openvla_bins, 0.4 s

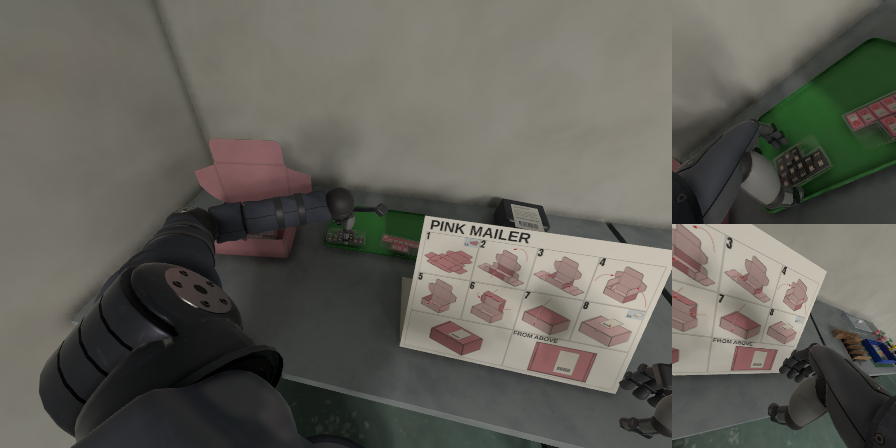R 438 267 378, -7 67 74, 70 -49 52, 46, tips 14 16 124, 21 77 125, 3 78 125, -12 78 122, -27 80 109. L 35 24 800, 0 73 68, -13 68 -72, 65, tips 15 -7 124, 24 -87 126, 6 -87 125, -10 -40 66, -22 -40 59. Base. Head 44 43. Camera 596, 0 -73 -68

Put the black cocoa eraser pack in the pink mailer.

128 128 128 128 128 128 123 128 128 128 128 128 128 128 128 128 128 128 128 128 128 128 128 130 131 128 128 128 173 128 128 128 128 128 128 128 128 128 128 128 128 128 128 128 128 128 128 128 128
